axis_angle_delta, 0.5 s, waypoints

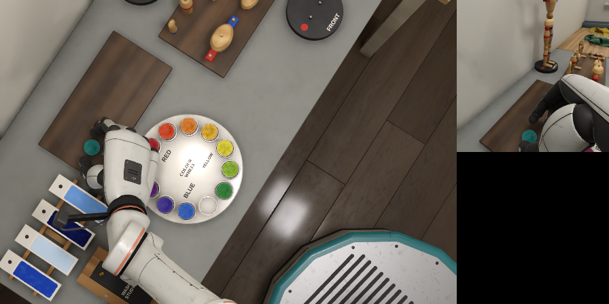R 816 96 53, 52 22 -83, 42 -91 2, 20, tips 22 38 176, 22 96 178, 9 62 105, -14 57 93, -30 55 84. Base. Camera 559 -19 1357, 5 -4 -100, -72 -70 0

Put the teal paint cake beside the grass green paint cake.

position: 0.0 0.0 -1.7; rotation: 0.22 -0.96 -0.16 0.4; gripper: 1.4; thumb: 0.0 0.6 0.1; index: 0.0 -0.7 0.0; middle: 0.0 0.0 0.1; ring: 0.0 0.0 0.0; little: 0.1 -0.1 -0.1
base: 0.0 0.0 0.0
